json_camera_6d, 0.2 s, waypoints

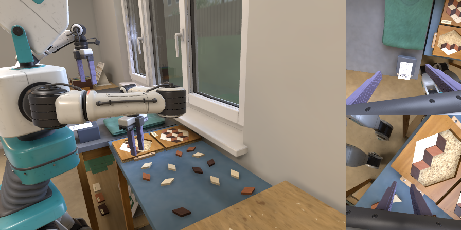R -154 153 971, 7 94 33, 52 -32 79, 40. L -459 -186 1210, 6 94 33, 69 19 -69, 128. Base. Camera 505, -6 -94 -33
{"right": {"position": [-0.154, 0.153, 0.971], "rotation": [-0.850, -0.122, 0.512, 0.523, -0.317, 0.791], "gripper": 0.040}, "left": {"position": [-0.459, -0.186, 1.210], "rotation": [0.718, -0.270, 0.641, 0.693, 0.193, -0.695], "gripper": 0.128}, "base": [0.000, 0.000, 0.000]}

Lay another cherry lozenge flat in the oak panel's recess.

{"right": {"position": [-0.126, 0.179, 0.897], "rotation": [-0.833, -0.134, 0.537, 0.550, -0.305, 0.777], "gripper": 0.040}, "left": {"position": [-0.459, -0.187, 1.210], "rotation": [0.718, -0.271, 0.641, 0.693, 0.193, -0.695], "gripper": 0.128}, "base": [0.000, 0.000, 0.000]}
